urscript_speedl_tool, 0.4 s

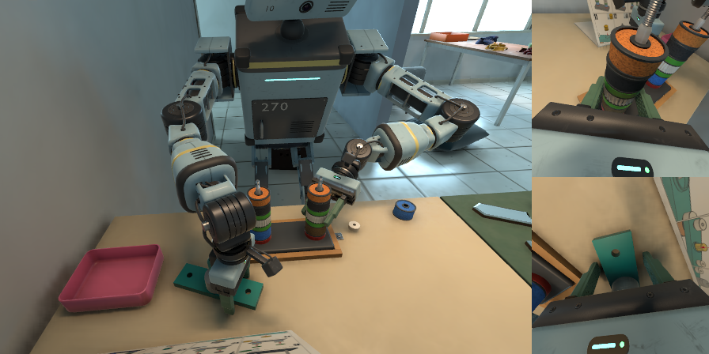R -72 498 315, -2 100 0, -30 -1 -96, 76. L 114 426 464, -59 40 -70, -77 0 64, 52. Base. Camera 511, -1 56 83, 100 2 0

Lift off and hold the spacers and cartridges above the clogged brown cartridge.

speedl(in_tool([-0.001, 0.001, -0.057, 0.00, 0.00, 0.00]), a=5) # right
rq_move(79) # right
speedl(in_tool([0.027, -0.001, -0.014, 0.00, 0.00, 0.00]), a=5) # left
rq_move(142) # left
set_base([0.000, 0.000, 0.000])
